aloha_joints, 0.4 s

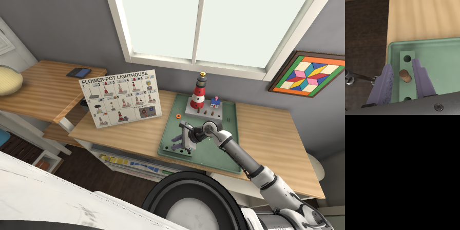R joints 78 67 -106 131 -82 66 -56, 531 114 90, -18 67 -72, 97 26 0, 30. Torso joints 671. Base. Camera 242 25 697, 60 20 -78, 32 -95 0
[1.370, 1.171, -1.850, 2.293, -1.432, 1.156, -0.981, 0.27, 0.671, 0.000, 0.000, 0.000]

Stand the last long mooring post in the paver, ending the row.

[1.378, 1.148, -1.906, 2.256, -1.465, 1.141, -1.031, 0.27, 0.670, 0.000, 0.000, 0.000]
